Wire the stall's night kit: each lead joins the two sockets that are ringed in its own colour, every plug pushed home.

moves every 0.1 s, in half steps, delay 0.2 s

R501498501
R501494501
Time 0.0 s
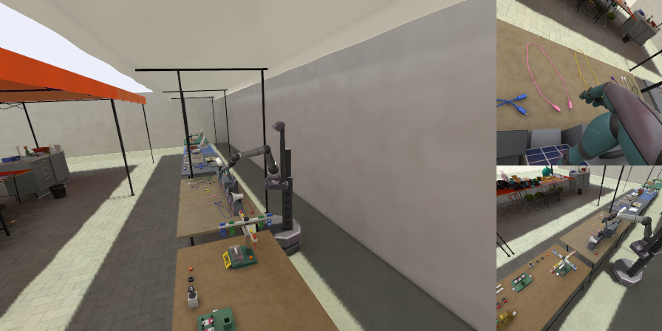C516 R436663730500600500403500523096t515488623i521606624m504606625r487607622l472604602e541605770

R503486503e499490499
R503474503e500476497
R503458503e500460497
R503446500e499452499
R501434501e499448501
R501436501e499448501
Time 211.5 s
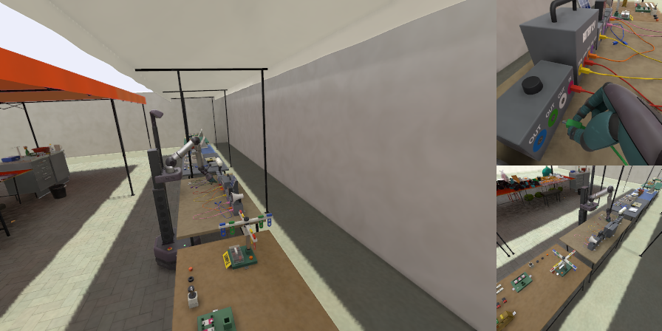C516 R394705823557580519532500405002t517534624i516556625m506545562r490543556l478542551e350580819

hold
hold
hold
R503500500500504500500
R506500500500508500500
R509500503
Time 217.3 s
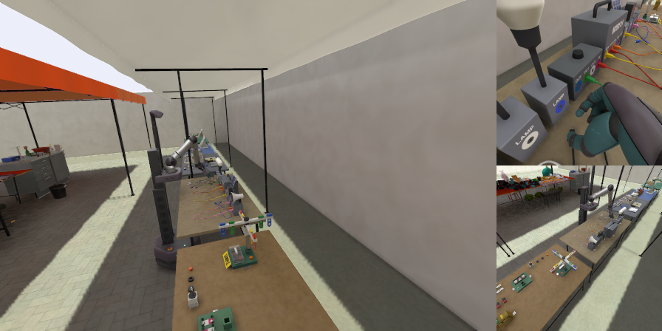C516 R379699860549582531554500416015t515525624i515568625m506543574r490540566l478539559e340578830

R440500622500472500500
R440502619499472501500
R441502621499472501500
R443504619499474501500
R448510610500476500500
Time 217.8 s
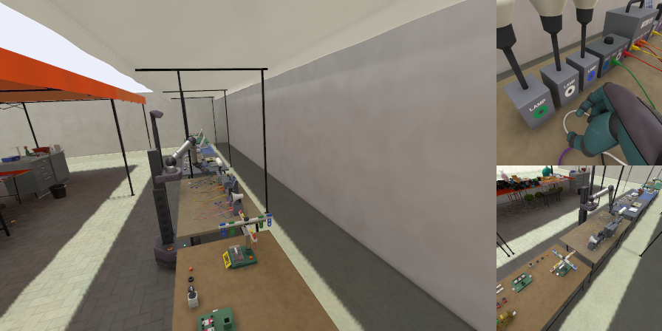C516 R366699887541582539570499428015t515525624i515568625m506543574r490540566l478539559e334582840

R460526592500480500500
R474538566501486501500
R488544539501492501500
R498536517
R502520504
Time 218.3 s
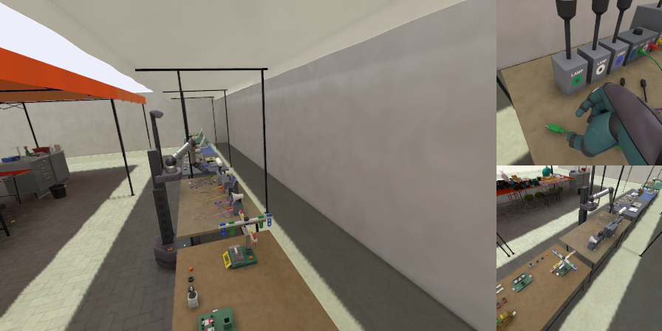C516 R356704908534583544579500439015t515525624i515568625m506543574r490540566l478539559e329591849

hold
hold
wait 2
R507504504
R517510511
R527518520
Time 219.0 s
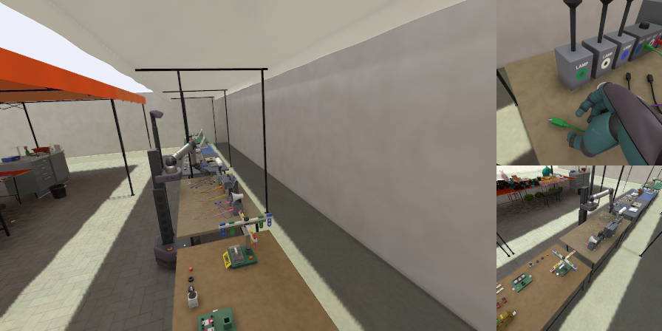C516 R357708909534583545580500440015t515525624i515568625m506543574r490540566l478539559e329595852

R532524525
R527528520
R520528516
R513524510
R506520505
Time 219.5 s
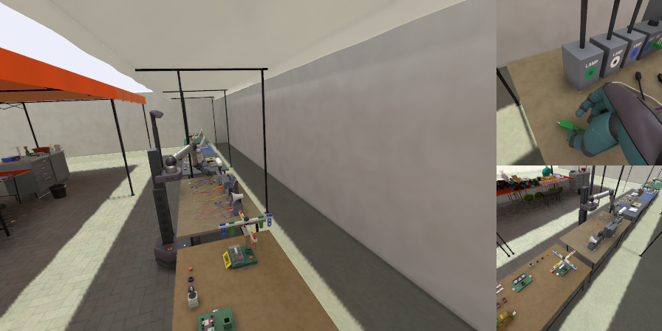C516 R362712913534583545580500440015t515525624i515568625m506543574r490540566l478539559e330601853

hold
R500504500
hold
Rt500500501
R499500499
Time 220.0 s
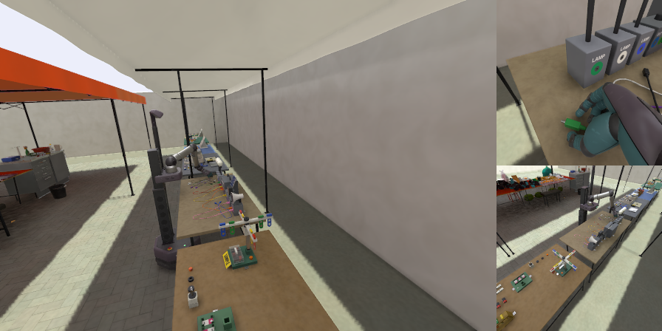C516 R364716915534583545580500440015t515526624i515568625m506543574r490540566l478539559e331605854

hold
Rt500505500i500496500
Rt500505500
Rt500506500i500496500
Rt499505500i500495500
Rt499505500
Rt498506499i500495500
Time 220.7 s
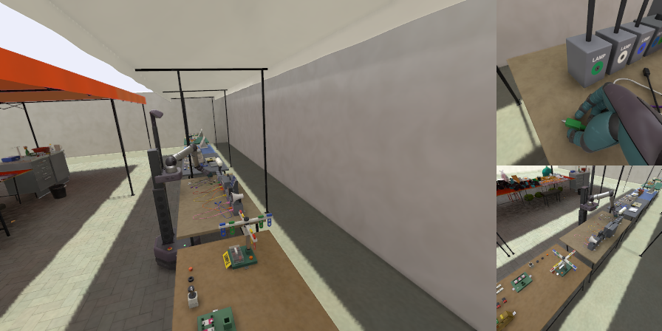C516 R364716915533583545580500440008t516531625i515564625m506543574r490540566l478539559e331605854

Rt499506499i501495500
Rt499506499i501495500
Rt499505498i501494498
Rt500516494i502485494m500500498r500500498l501500498
Rt502525489i504476488m500500497r500500497
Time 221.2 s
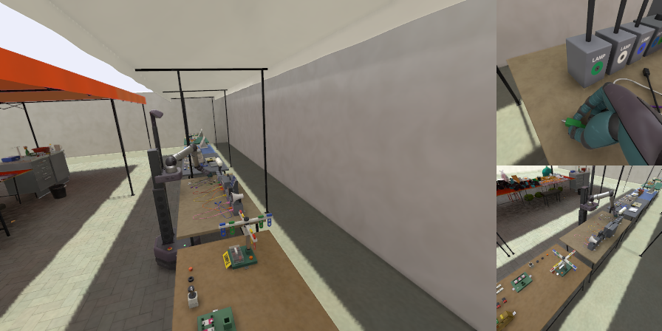C516 R364716915534583545580500440001t516535625i516559626m506543574r490540566l478539559e331605854

Rm500500497l501501497
Rt501517494i503485494m500500497r500500497
Rt500511496i500489496m500500497r500500497l501500498
R498490496m500500497r500500497l500500498
R497476494m500500497r500500497l500500498
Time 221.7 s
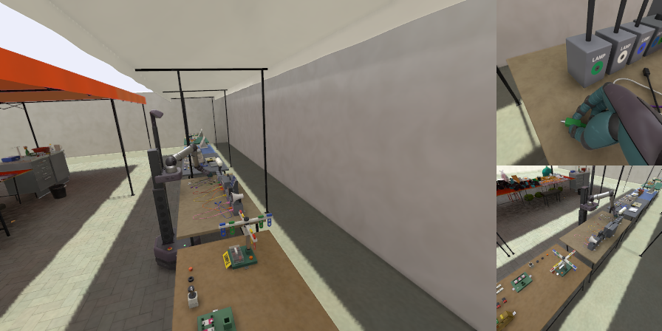C516 R364716915534583545580500440000t516537624i518558625m506543570r490540562l479540556e331605854

R493450490t501512496m500500497l500500498
R490426485500502500500i502489496m500500497r500501497l500501498
R492420473500512500500
R500432459500526500500m500501497l500501498
R507456446500538500500t502512496r499501499
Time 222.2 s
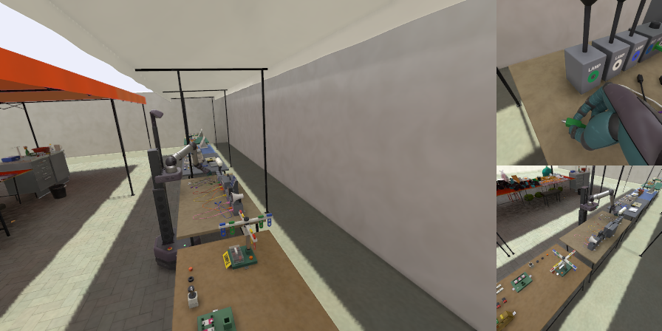C516 R363708914534583545580500440000t516536624i516558625m507544565r490541558l479540553e331599852

R511476442500546500500t502515495i502486495l500501499
R514492442500548500500t502513496i502488496m500501499r499501499l500501499
R515498443500548500500t501512496i501489496r500501499
R515500443500548500500
R517502444500546500500r500501499
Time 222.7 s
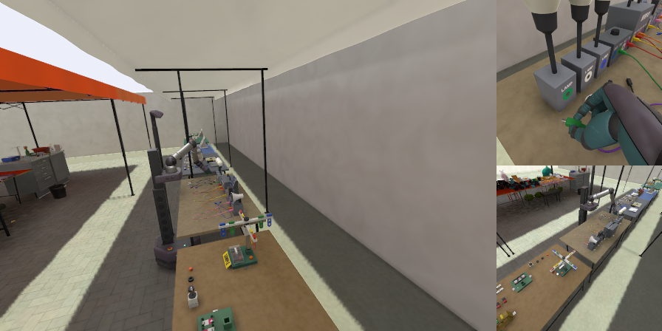C516 R365701902545583533559500419000t516536624i516559625m507545563r490542556l478542551e332593849

R524508454500540500500
R536518471500532500500t502511496
R543524486500520500500
R541526497
R531518502
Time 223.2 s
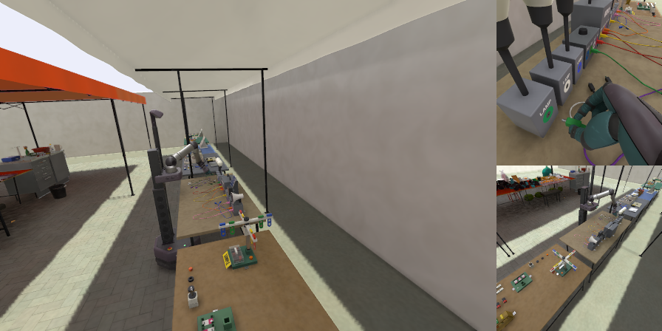C516 R371703893553583519533500406001t517536624i516559625m507545562r490543556l478542550e335597848

hold
hold
hold
hold
R504500504500504500500
R509500508500508500500
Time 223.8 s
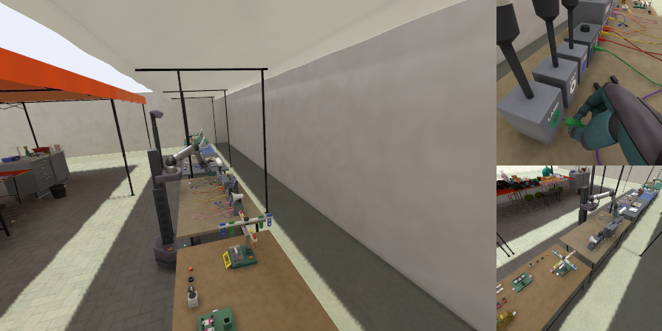C516 R376706893553583517530500405001t517536624i516558625m507545562r490543556l478542550e337602849

R512500508
R510498504
R510496501
R510496501
R510498501
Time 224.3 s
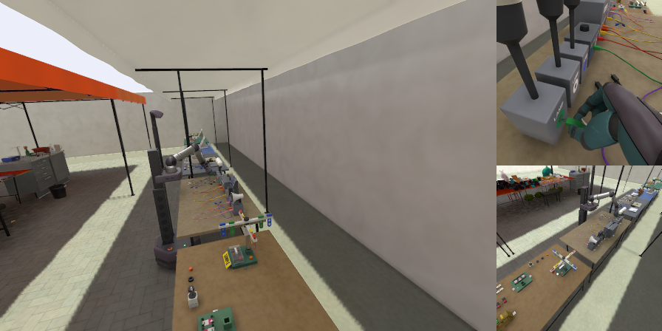C516 R378706895554583515527500404001t517536624i516558625m507545562r490543556l478542550e337604850

R509498503
R510498501t501512496i502487495
R511498502t502515495i503484494
Rt502517494i503481492
R507498501t503520493i504478491
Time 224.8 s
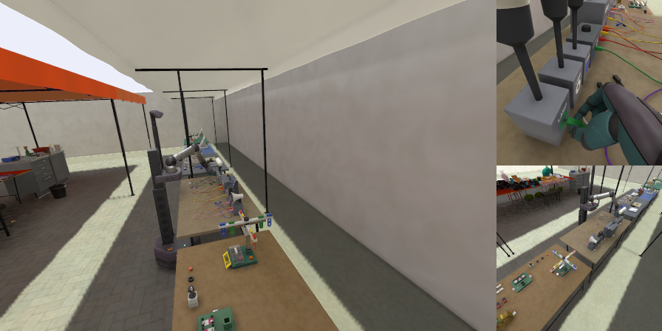C516 R380706895554583515527500404000t516537624i516559625m507545562r490543556l478542550e338605849

Rt503522491i504476489
Rt504525489i505473487
hold
R506498503t504524490
R507498504t505526488i505471485
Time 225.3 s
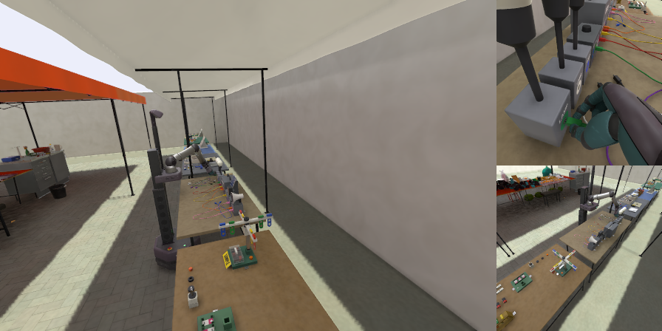C516 R380706895553583515527500404000t516538624i517559625m507545562r490543556l478542550e338605849

R509496505
R512496508
R514500508
R517502508
R519500509
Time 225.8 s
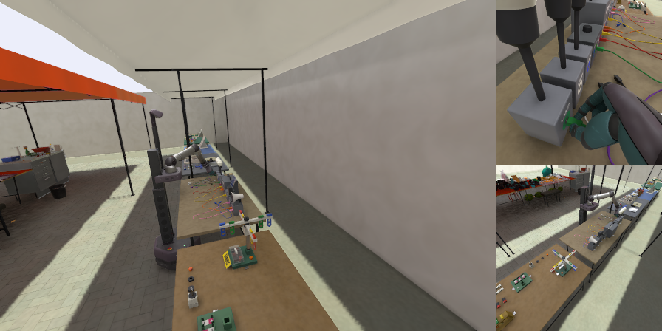C516 R380706896553583515527500404000t516538624i516559625m507545562r490543556l478542550e338606850

R519496509
Rt503526488i506471486
R517498508
hold
R514498508
